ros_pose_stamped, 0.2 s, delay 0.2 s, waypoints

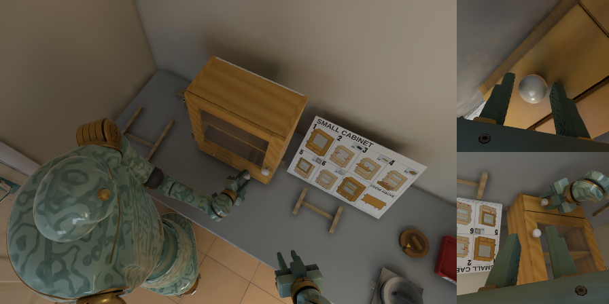R 534 -190 329, 2 66 -75, -100 5 2, 30. L 511 159 56, 69 62 -38, -13 63 77, 41. Base. Camera 363 -218 1181, 8 41 -91, 98 -20 -1
right_pose: {position: {x: 0.5343, y: -0.1904, z: 0.3288}, orientation: {x: -0.641, y: 0.680, z: 0.252, w: 0.250}}
right_gripper: {position: 0.0299}
left_pose: {position: {x: 0.5111, y: 0.1586, z: 0.0559}, orientation: {x: 0.104, y: 0.825, z: 0.420, w: 0.364}}
left_gripper: {position: 0.0414}
base: {forward: 0.0000, left: 0.0000, turn_left: 0.000}

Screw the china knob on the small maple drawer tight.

right_pose: {position: {x: 0.5342, y: -0.1895, z: 0.3288}, orientation: {x: -0.643, y: 0.680, z: 0.249, w: 0.249}}
left_pose: {position: {x: 0.5115, y: 0.1585, z: 0.0562}, orientation: {x: 0.443, y: 0.704, z: 0.533, w: 0.156}}
left_gripper: {position: 0.0274}
base: {forward: 0.0006, left: 0.0000, turn_left: 0.000}
